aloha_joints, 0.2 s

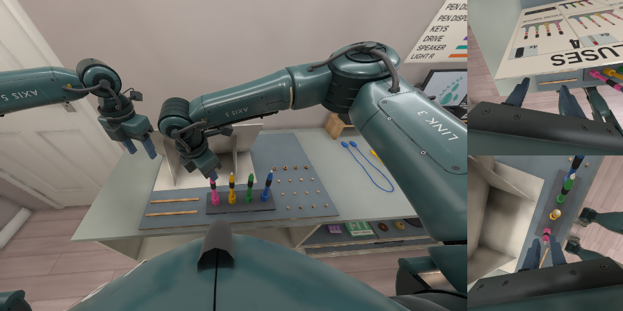R joints 102 1 -103 95 -86 88 -32, 395 38 194, 13 -19 -97, -83 -56 0, 20. L joints 107 50 -105 103 -81 86 -151, 463 239 233, 1 1 -100, -36 -93 -1, 60. Torso joints 407. Base. Head -4 46. Camera 110 -6 557, 70 -5 -71, -8 -100 0
[1.868, 0.879, -1.836, 1.791, -1.405, 1.498, -2.627, 0.55, 1.783, 0.019, -1.798, 1.659, -1.500, 1.531, -0.556, 0.18, 0.407, 0.000, 0.000, 0.000, -0.077, 0.795]

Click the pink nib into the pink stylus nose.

[1.868, 0.879, -1.837, 1.791, -1.406, 1.498, -2.627, 0.55, 1.818, 0.042, -1.766, 1.682, -1.468, 1.562, -0.559, 0.18, 0.407, 0.000, 0.000, 0.000, -0.075, 0.795]
